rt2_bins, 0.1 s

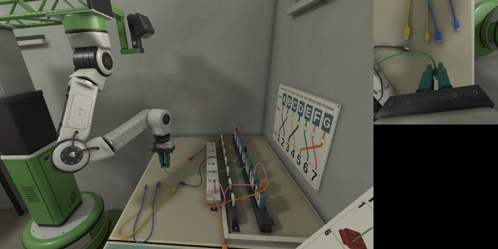R 565 -16 62, 0 -4 -100, -100 6 0, 15. Base. Camera 751 -680 514, -10 93 -36, 99 9 -6

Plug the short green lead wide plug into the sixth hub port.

0 129 129 129 127 128 99 222 128 128 128
